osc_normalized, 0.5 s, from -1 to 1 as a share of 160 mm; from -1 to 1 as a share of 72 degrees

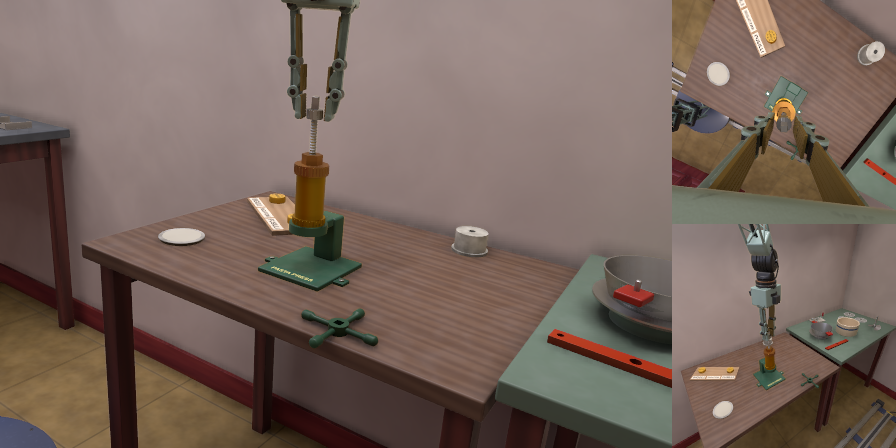R 423 -611 1077, 1 0 -100, 31 -95 0, 39. Camera -471 -1132 1198, 84 44 -31, 48 -87 7

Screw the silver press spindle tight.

[-0.004, -0.003, 0.003, 0.000, 0.005, 0.167, 0.77]
